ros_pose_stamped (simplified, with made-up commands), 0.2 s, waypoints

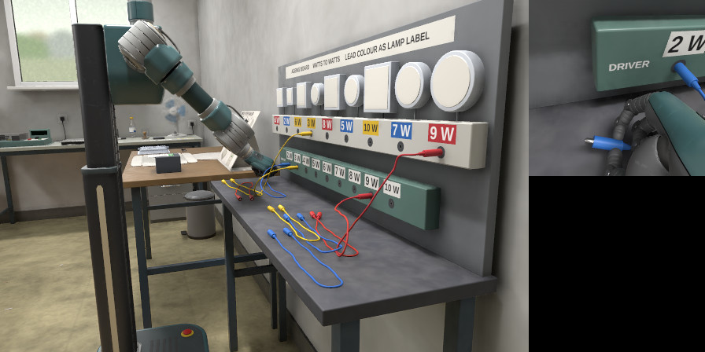R 482 235 800, 23 44 -87, 87 -50 -3, 1, tips 18 35 106, 22 56 107, 6 45 63, -10 41 57, -22 42 52. Base. Camera 124 -1269 1085, 22 96 -18, 97 -23 -3
pose: {position: {x: 0.4816, y: 0.2354, z: 0.8003}, orientation: {x: -0.839, y: -0.479, z: -0.216, w: 0.141}}
gripper: {position: 0.0008}
thumb: {thumb_x: 0.0180, thumb_y: 0.0346, thumb_z: 0.1061}
index: {index_x: 0.0220, index_y: 0.0563, index_z: 0.1069}
middle: {middle_x: 0.0064, middle_y: 0.0445, middle_z: 0.0635}
ring: {ring_x: -0.0102, ring_y: 0.0414, ring_z: 0.0570}
little: {little_x: -0.0218, little_y: 0.0416, little_z: 0.0515}
base: {forward: 0.0000, left: 0.0000, turn_left: 0.000}

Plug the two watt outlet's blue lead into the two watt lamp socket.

pose: {position: {x: 0.4739, y: 0.2338, z: 0.8234}, orientation: {x: -0.854, y: -0.435, z: -0.217, w: 0.185}}
gripper: {position: 0.0000}
thumb: {thumb_x: 0.0194, thumb_y: 0.0461, thumb_z: 0.1000}
index: {index_x: 0.0210, index_y: 0.0469, index_z: 0.1019}
middle: {middle_x: 0.0064, middle_y: 0.0449, middle_z: 0.0626}
ring: {ring_x: -0.0102, ring_y: 0.0424, ring_z: 0.0560}
little: {little_x: -0.0214, little_y: 0.0416, little_z: 0.0514}
